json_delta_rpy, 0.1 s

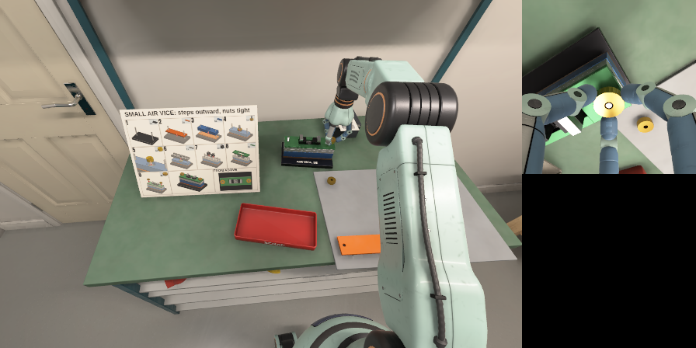R 649 -114 106, -1 0 -100, -94 -35 1, 28, tips 0 -22 147, 19 11 147, -20 11 147. Base. Head -5 52. Camera 44 203 700, 61 -5 -79, -9 -100 0

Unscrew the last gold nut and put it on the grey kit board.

{"arm": {"rotation": {"roll": 0.3, "pitch": -0.1, "yaw": -2.5}, "grip": 0.08, "thumb": {"thumb_x": 0.0, "thumb_y": -1.8, "thumb_z": 0.1}, "index": {"index_x": 1.4, "index_y": 0.3, "index_z": 0.3}, "middle": {"middle_x": -0.8, "middle_y": 1.0, "middle_z": 0.1}}}
